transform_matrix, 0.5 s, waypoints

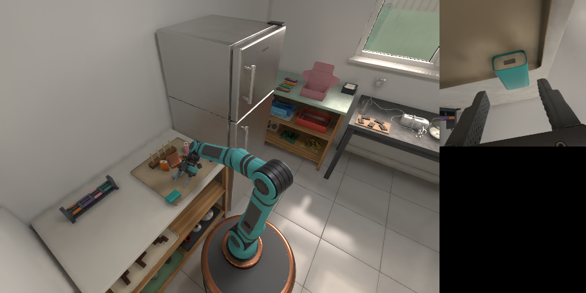R 432 181 875, -22 74 -64, -96 -29 -1, 57. Base. Camera -299 444 1835, 59 -45 -67, -60 -80 0
matrix: 0.191 -0.956 -0.222 0.432 -0.609 -0.293 0.737 0.181 -0.770 -0.006 -0.638 0.875; gripper: 0.057
base: 0.000 0.000 0.000

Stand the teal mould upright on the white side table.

matrix: 0.189 -0.954 -0.235 0.416 -0.610 -0.301 0.733 0.230 -0.769 0.005 -0.639 0.825
